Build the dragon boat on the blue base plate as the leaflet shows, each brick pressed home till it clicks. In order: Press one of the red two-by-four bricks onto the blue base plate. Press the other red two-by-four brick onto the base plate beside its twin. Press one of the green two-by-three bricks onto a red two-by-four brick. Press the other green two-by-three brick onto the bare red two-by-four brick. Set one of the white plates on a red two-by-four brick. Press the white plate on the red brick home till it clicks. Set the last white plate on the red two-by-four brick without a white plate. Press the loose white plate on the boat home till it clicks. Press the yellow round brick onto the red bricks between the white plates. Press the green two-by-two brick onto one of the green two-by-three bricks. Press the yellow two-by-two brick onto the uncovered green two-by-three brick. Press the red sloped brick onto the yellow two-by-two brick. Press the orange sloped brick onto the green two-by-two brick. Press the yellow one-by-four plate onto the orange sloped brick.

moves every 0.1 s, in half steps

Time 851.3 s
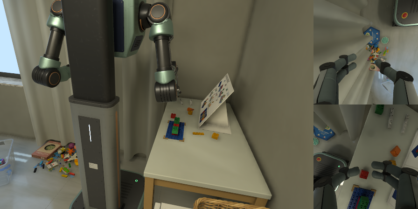C524 R529614540512595530595480524024t500479629i512519630m488520631e515569444 L391617566499594535468533411044t500531645i512470647m488470647e369568470

B500501526
B499500513
hold
hold
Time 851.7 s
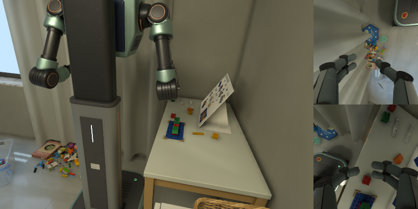C524 R525614544511594531594480528024t500479629i512519630m488520631e516569447 L386617563497594535472533410044t500531645i512470647m488470647e369568466

hold
hold
hold
R500500500 L500500500
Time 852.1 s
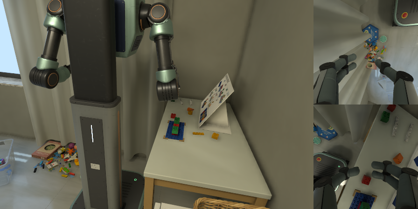C524 R525614544511594531594480528024t500479629i512519630m488520631e517569447 L387617563497594535472533410044t500531645i512470647m488470647e369568466

R500510500e500512500 L500510500e500512500
R500526500e500528500 L500526497e498528499
R498536499e500540500 L500536497e498540499
R498532499e500536500 L500534500e500536500
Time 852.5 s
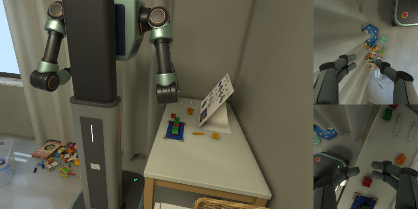C524 R525619544511594531594480528024t500479629i512519630m488520631e516574447 L387622563497594535472533410044t500531645i512470647m488470647e369573466

R498520499e500522500 L500520500e499522502
hold
R501500498
R501498498
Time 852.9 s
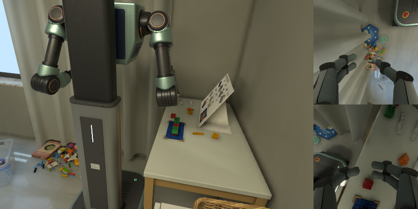C524 R525621544511594531594480528024t500479629i512519630m488520631e517577447 L387624563497594535472533410044t500531645i512470647m488470647e369576466

hold
hold
R509500509499502502500
R525502520498506503500
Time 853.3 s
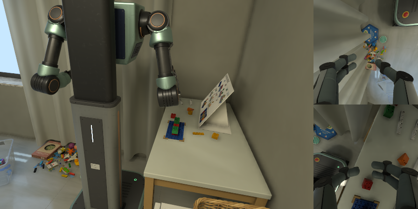C524 R527621545510595531594481527024t500479629i512519630m488520631e518577448 L387625563497594535472533410044t500531645i512470647m488470647e369576466

R545502537498510503500
R562500551498514503500
R573496559502518501500
R578492563507522497500
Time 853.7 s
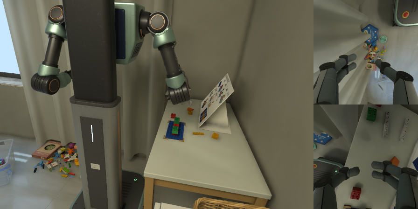C524 R540622556512595529597482516024t500479629i512519630m488520631e532576459 L387625563497594535472533410044t500531645i512470647m488470647e369576466

R580490564508524496500
R575488563510522497500
R577488564506522502500
R577492564501522506500
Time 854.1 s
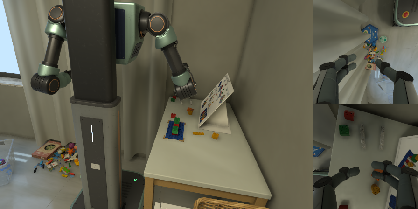C524 R557620570517594531598482500024t500479629i512519630m488520631e541574471 L387625563497594535472533410044t500531645i512470647m488470647e369576466

R577498564490522510500
R572508558478520517500
R562516551473518520500
R544528538473516520500
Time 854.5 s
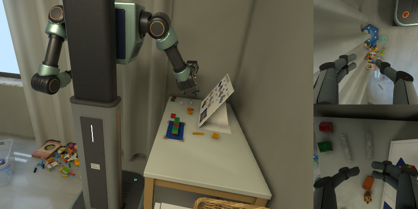C524 R571622582508599514599494487024t500479629i512519630m488520631e545570494 L387625563497594535472533410044t500531645i512470647m488470647e369576466

R532538528476514517500 L498498499
R520544517479510512500
R510546507485508507500
R503536502492506504500
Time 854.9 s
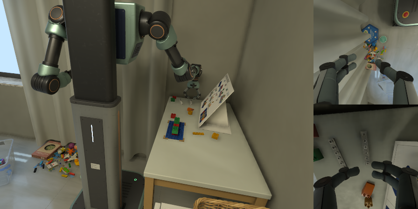C524 R575632585500600500598500480024t500479629i512519630m488520631e543564512 L387625564497594535472533410044t500531645i512470647m488470647e369576466

R500516497
R500502497
hold
hold
hold
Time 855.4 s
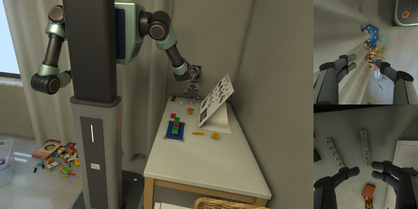C524 R575633585500600500598500480024t500479629i512519630m488520631e542564513 L387625563497594535472533410044t500531645i512470647m488470647e369576466

hold
hold
R498496496
hold
R498496499
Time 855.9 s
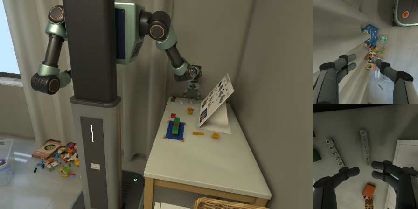C524 R575633585500600500598500480024t500479629i512519630m488520631e542564513 L387624563497594535472533410044t500531645i512470647m488470647e369576466

hold
hold
R503514500500490500500
R506528499501482498500
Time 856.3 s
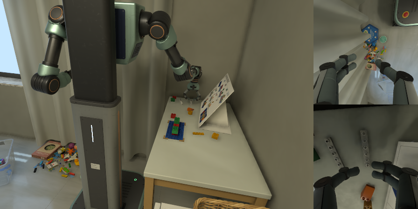C524 R575635585500600500599500484024t500479629i512519630m488520631e542564513 L387624563497594535472533410044t500531645i512470647m488470647e369576466

R506538499501486498500
R501536498
R498522499
R498506499500500500500
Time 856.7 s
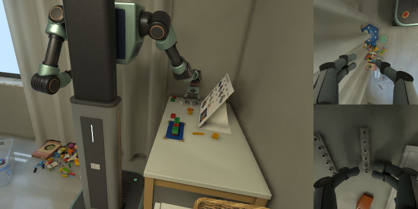C524 R576642585500600500599500488024t500479629i512519630m488520631e541563516 L387625564497594535472533410044t500531645i512470647m488470647e369576466

hold
hold
Rt500505500i500496500m500496500
Ri500495500m500495500
Rt500505500i500495500m500495500
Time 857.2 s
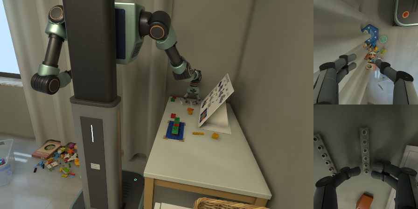C524 R576642585500600500599500488018t500482629i512517630m488517631e541563516 L387625563497594535472533410044t500531645i512470647m488470647e369576466

Rt500503500i500495500m500495500
Rt500502500i500495500m500495500
Rt500503500i500495500m500495500
Rt500503500i500495500m500495500
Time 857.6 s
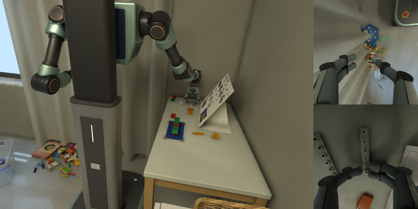C524 R576642585500600500599500488009t500485629i512511631m488512631e541563516 L387625563497594535472533410044t500531645i512470647m488470647e369576466

Rt500504500i500495500m500495500
Rt500504500i500495500m500495500
Rt500504500i500496500m500495500
Rt500501499i500499499m500499499
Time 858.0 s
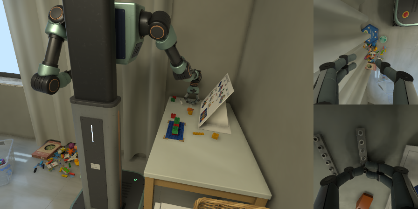C524 R576641585500600500599500488003t500488630i512507631m488508632e541563516 L387624563497594535472533410044t500531645i512470647m488470647e369576466

Rt500503497i500498497m500497497
hold
Rt500505497i500496498m500496497
Rm500496498
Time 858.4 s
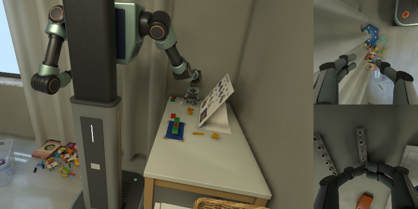C524 R576642585500600500599500488003t500488629i512507630m488508631e541563516 L387625563497594535472533410044t500531645i512470647m488470647e369576466

hold
hold
hold
hold
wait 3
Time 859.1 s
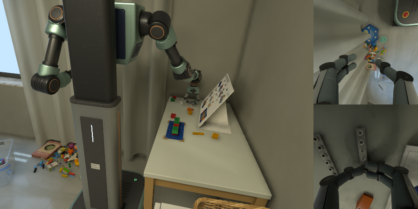C524 R576642585500600500599500488003t500488630i512507630m488508631e541563516 L387625563497594535472533410044t500531645i512470647m488470647e369576466

R498478499501496498500
R498458499501492498500
R496438492505478496500
R488430482507464493500
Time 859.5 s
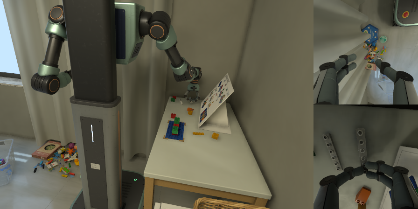C524 R575634585501600502600499496003t500488630i512507630m488508631e542565512 L387625564497594535472533410044t500531645i512470647m488470647e369576466

R478436465509454491500
R470448456509452491500
R465466448507452490500
R461480445505452489500
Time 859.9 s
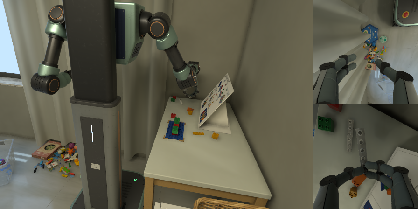C524 R570623576507599509595491529003t500488630i512507630m488508631e545570495 L387624563497594535472533410044t500531645i512470647m488470647e369576466

R457490443505450489500
R460496442506450487500
R460500442506452487500
R460502439505452486500
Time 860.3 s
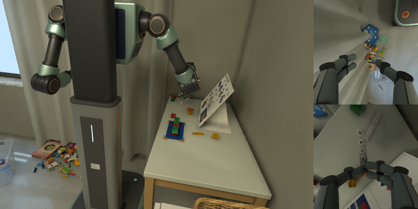C524 R562623565512598517578480560003t500488630i512507630m488508631e547571476 L387625563497594535472533410044t500531645i512470647m488470647e369576466

R458502438503452485500
R458500438503454482500
R456498437503454482500
R457494440502458484500
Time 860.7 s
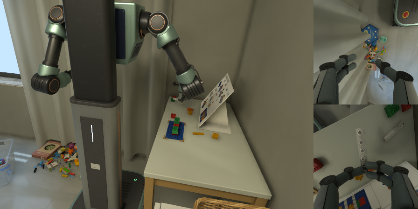C524 R553623552517596524551471581003t500488630i512507630m488508631e547568459 L387625563497594535472533410044t500531645i512470647m488470647e369576466

R464492447502464487500
R472490460503474490500
R485494477i500497499
R494496491498496499500
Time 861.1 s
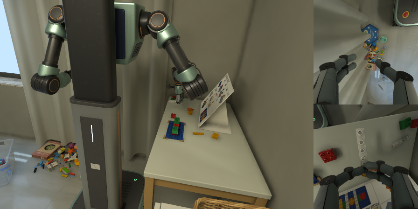C524 R547621544519594529531466589003t500488630i512507631m488508631e547564448 L387624563497594535472533410044t500531645i512470647m488470647e369576466

R500498500
hold
hold
hold
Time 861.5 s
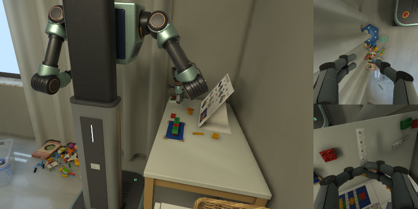C524 R547621544518594528531467589003t500488630i512507631m488508631e547564449 L387624563497594535472533410044t500531645i512470647m488470647e369576466

B499500496
B495502484
B490504467
B485506450
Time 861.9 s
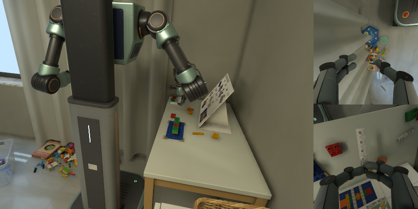C524 R550622535520594526537468587003t500488630i512507631m488508631e545564442 L392625565499594535466533412044t500531645i512470647m488470647e368576468

B482507438
B480508432
R498498499501500498500 B480508432
B482508435
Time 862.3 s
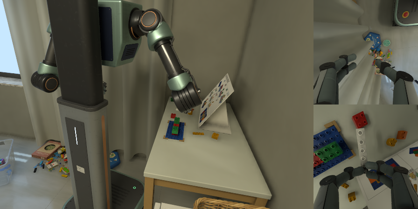C524 R556621504525594523553467578003t500488630i512507631m488508631e533564416 L406624565506594535450533420044t500531645i512470647m488470647e364576474

B485507444
B488505459
B493502476
hold
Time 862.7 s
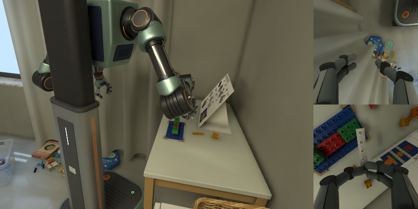C524 R556621489528594520560467572003t500488630i512507631m488508631e522564400 L413624564510594534442533426044t500531645i512470647m488470647e363576479

hold
hold
hold
hold
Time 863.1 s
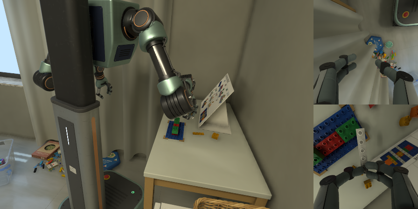C524 R557621489528594520561467572003t500488630i512507631m488508631e522564400 L414625564509594534442533426044t500531645i512470647m488470647e363576479

hold
hold
hold
R489502492495492504500
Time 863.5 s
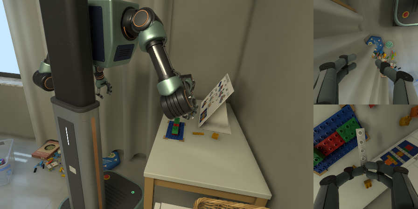C524 R556621489528594520560467573003t500488630i512507631m488508631e522564400 L414624564510594534442533426044t500531645i512470647m488470647e363576479

R476504483488482506500
R462502473484470506500
R456500469480462508500
R456504469478460514500
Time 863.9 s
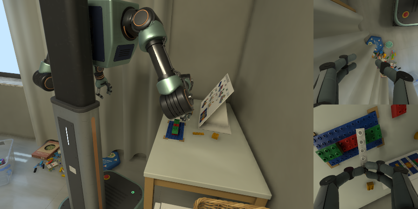C524 R548622483519597513543480588003t500488630i512507631m488508631e521563398 L413624564510594534442533426044t500531645i512470647m488470647e363576479

R461512475476462520500
R474524481477466523500
R485532490478472524500
R492538497486484517500
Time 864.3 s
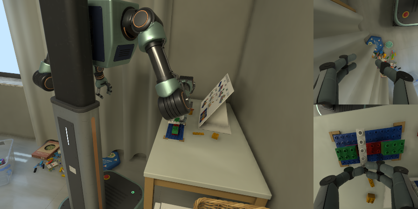C524 R543628479501600499524500597003t500488630i512507631m488508631e520567403 L413624564509594534442533426044t500531645i512470647m488470647e363576479

R496536499494492505500
R498524499
R498508499500500500500
hold
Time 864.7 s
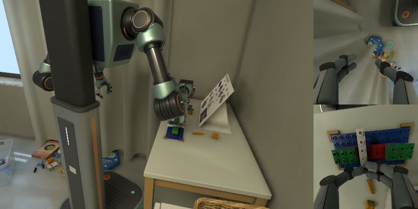C524 R543632479500600498522502598003t500488630i512507631m488508631e516570406 L413624564510594534442533426044t500531645i512470647m488470647e363576479

R500498500
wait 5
R500498500
hold
hold
R502504494
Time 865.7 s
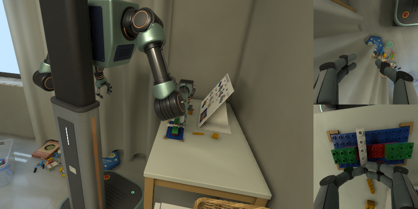C524 R543632479500600498522502598003t500488630i512507631m488508631e517570406 L413624564510594534442533426044t500531645i512470647m488470647e363576479

R503508490
R500508490
R499506494
hold
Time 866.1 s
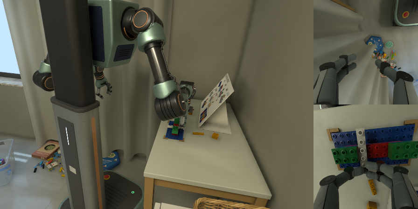C524 R544634478500600498522502598003t500488630i512507631m488508631e517569404 L414624564510594534442533426044t500531645i512470647m488470647e363576479

R501502498
R500500497
R497500498
hold
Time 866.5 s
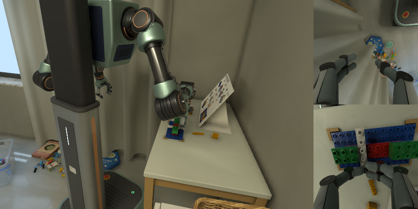C524 R544634477500600498522502598003t500488630i512507631m488508631e517569404 L413624564510594534442533426044t500531645i512470647m488470647e363576479

R494500501
R498500503
R500500503
R503500500
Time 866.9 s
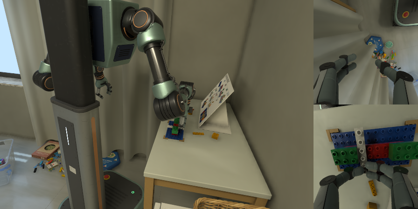C524 R543635478500600498522502598003t500488630i512507631m488508631e516570405 L413624564510594534442533426044t500531645i512470647m488470647e363576479

hold
hold
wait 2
Rt500503498i500499499m500498499
Rt500499500i500499500m500499500
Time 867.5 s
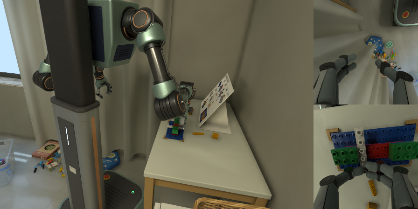C524 R543635478500600498522502598003t500488630i512507631m488508631e517570405 L413624564510594534442533426044t500531645i512470647m488470647e363576479

Rt500498500i500502500m500502500
Rt500497500i500503500m500503500
R498498499t500496500i500506500m500506500
Ri500507500m500506500
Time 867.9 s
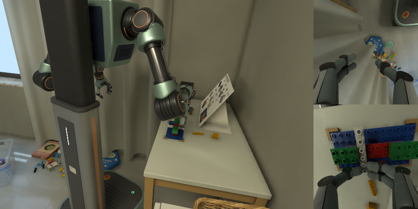C524 R543635478500600498522502598010t500484630i512511631m488512631e517570405 L414624564509594534442533426044t500531645i512470647m488470647e363576479

Rt500499500
hold
hold
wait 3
R497490500502502501500
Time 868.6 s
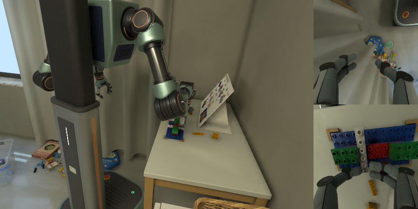C524 R543634478500600498522502598014t500484630i512515631m488515631e517570405 L413624564510594534442533426044t500531645i512470647m488470647e363576479

R497476500502504501500
R496470502502514501500
R493476503502530501500
R488484504503544502500
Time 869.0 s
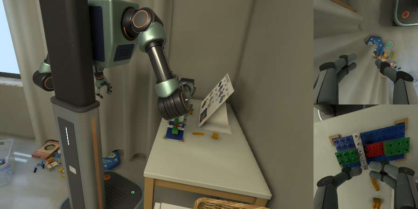C524 R542630478499600499537501593014t500484630i512515631m488515631e520567403 L414624564509594534442533426044t500531645i512470647m488470647e363576479

R488492504506550502500
R488496504506550502500
R488498504503550502500
R489498505503552502500
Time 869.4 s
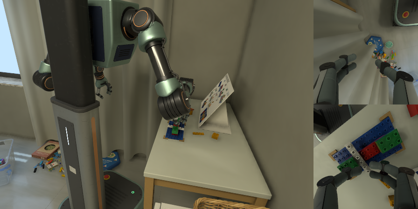C524 R540629479498600503568499573014t500484630i512515631m488515631e520566401 L413624564510594534442533426044t500531645i512470647m488470647e363576479

R489498505506552502500
R489498502506552502500
R489498502506552502500
R490498503504552501500
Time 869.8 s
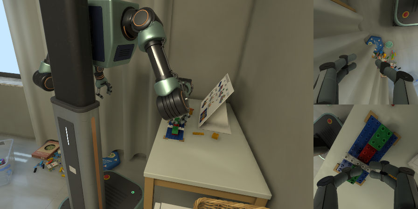C524 R538629480499600508590498543014t500484630i512515631m488515631e519565399 L413624564510594534442533426044t500531645i512470647m488470647e363576479

R489498505504552501500
R488498504505552503500
R487498505505552503500
R487498505504552501500
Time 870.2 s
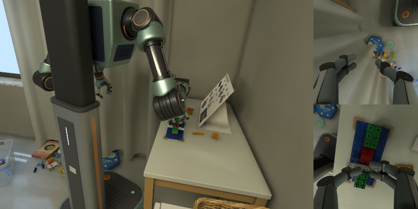C524 R536629481501599512600499507014t500484630i512515631m488515631e516566398 L413624564510594534442533426044t500531645i512470647m488470647e363576479

R484500506504548501500
R484506506504538501500
R484518506502524501500
R488524504502512501500
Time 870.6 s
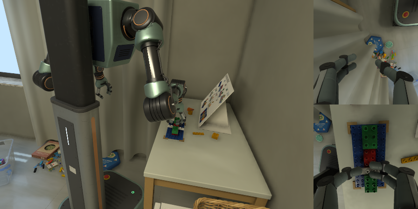C524 R532631482503599513598500482014t500484630i512515631m488515631e507569399 L413624564510594534442533426044t500531645i512470647m488470647e363576479

R493520503
R498514499
R500514500
R500518500
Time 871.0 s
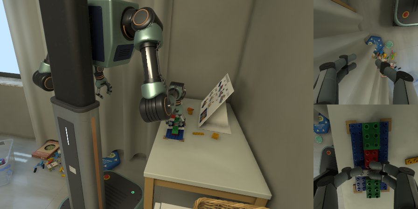C524 R532634483503599514598499481013t500484630i512515631m488513628e504570400 L413624564510594534442533426044t500531645i512470647m488470647e363576479

R498520499
R498522499m500503504
R497526498
R497526498
